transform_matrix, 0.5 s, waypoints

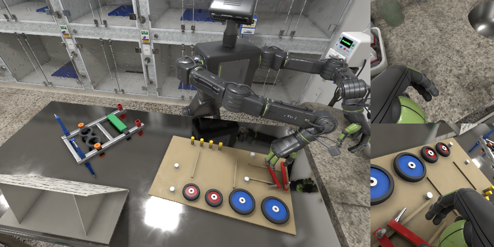R 539 12 98, 5 6 -100, -19 -98 -7, 37, tips 15 21 124, 24 73 126, 7 73 125, -9 40 66, -21 39 60. L 573 273 157, 20 -41 -89, -53 -81 25, 38, tips 15 -20 125, 23 -73 125, 7 -73 126, -10 -40 66, -21 -39 59. Base. Camera 834 -475 725, -69 22 -69, 30 95 1
right matrix: 0.980 -0.194 0.047 0.539 -0.197 -0.978 0.063 0.012 0.034 -0.071 -0.997 0.098; gripper: 0.037; thumb: 0.015 0.021 0.124; index: 0.024 0.073 0.126; middle: 0.007 0.073 0.125; ring: -0.009 0.040 0.066; little: -0.021 0.039 0.060
left matrix: 0.826 -0.529 0.197 0.573 -0.421 -0.810 -0.408 0.273 0.375 0.254 -0.891 0.157; gripper: 0.038; thumb: 0.015 -0.020 0.125; index: 0.023 -0.073 0.125; middle: 0.007 -0.073 0.126; ring: -0.010 -0.040 0.066; little: -0.021 -0.039 0.059
base: 0.000 0.000 0.000

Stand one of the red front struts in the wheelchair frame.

right matrix: 0.970 -0.245 0.006 0.540 -0.245 -0.969 0.028 0.016 -0.001 -0.028 -1.000 0.089; thumb: 0.015 0.020 0.124; middle: 0.006 0.073 0.126; ring: -0.010 0.040 0.066; little: -0.021 0.039 0.059
left matrix: 0.846 -0.502 0.180 0.574 -0.416 -0.833 -0.366 0.279 0.334 0.235 -0.913 0.156
